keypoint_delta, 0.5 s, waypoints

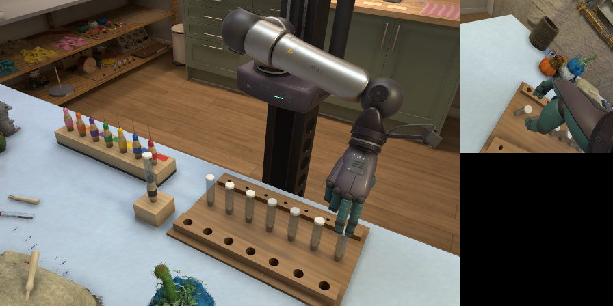R 240 532 525, 0 100 0, -51 0 -86, 54, tips 15 13 124, 23 81 126, 7 81 125, -10 40 66, -22 39 60. Base. Camera 666, 1 58 81, 100 -1 0

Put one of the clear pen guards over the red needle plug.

R499504501502501503498501495t500499500i500500499m500500500r500500500l500500500 B500500500
